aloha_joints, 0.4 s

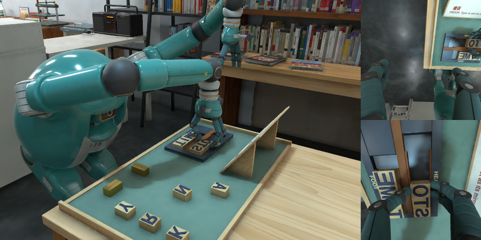R joints 145 28 -91 76 111 -84 77, 516 97 780, 1 -1 -100, 100 0 1, 37, tips 0 -28 145, 12 26 146, -12 26 147. L joints 160 94 -89 98 -63 115 -48, 464 340 974, 0 0 -100, 0 -100 0, 126, tips 0 75 145, 12 -74 147, -12 -74 147. Torso joints 229. Base. Camera 953 -726 1242, -51 77 -39, 83 56 1
[2.799, 1.644, -1.545, 1.709, -1.102, 2.005, -0.842, 1.00, 0.000, 0.075, 0.145, 0.012, -0.074, 0.147, -0.012, -0.074, 0.147, 2.530, 0.487, -1.588, 1.333, 1.933, -1.463, 1.343, 0.29, 0.000, -0.028, 0.145, 0.012, 0.026, 0.146, -0.012, 0.026, 0.147, 0.229, 0.000, 0.000, 0.000]

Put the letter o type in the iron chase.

[2.799, 1.644, -1.545, 1.709, -1.102, 2.005, -0.842, 1.00, 0.000, 0.075, 0.145, 0.012, -0.074, 0.147, -0.012, -0.074, 0.147, 2.553, 0.490, -1.567, 1.316, 1.948, -1.500, 1.334, 0.42, 0.000, -0.038, 0.145, 0.012, 0.036, 0.146, -0.012, 0.037, 0.147, 0.229, 0.000, 0.000, 0.000]
